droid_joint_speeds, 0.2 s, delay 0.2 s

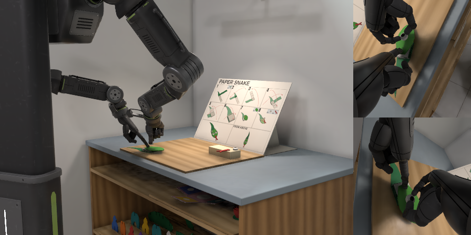R joints 26 31 -67 86 10 -44 48, 470 -101 40, 0 0 -100, 94 34 0, 5, tips 15 27 90, 15 53 91, 5 37 54, -8 35 49, -18 35 44. L joints 33 11 -64 67 38 -58 -9, 453 4 32, -18 26 -95, -52 80 31, 0, tips 22 -70 73, 23 -123 78, 4 -34 53, -8 -32 49, -20 -31 45. Torso joints 912. Base. Camera -969 -843 381, 90 40 -15, 40 -92 -1

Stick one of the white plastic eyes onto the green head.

[-0.02, -0.06, 0.00, -0.14, -0.04, 0.09, 0.00, 1.00, 0.000, 0.000, 0.000, 0.000, 0.000, 0.000, 0.000, 0.000, 0.000, 0.000, 0.000, 0.000, 0.000, 0.000, 0.000, 0.00, 0.00, 0.00, 0.00, 0.00, 0.00, 0.00, 1.00, 0.000, 0.000, 0.000, 0.000, 0.000, 0.000, 0.000, 0.000, 0.000, 0.000, 0.000, 0.000, 0.000, 0.000, 0.000, 0.000, 0.000, 0.000, 0.00]
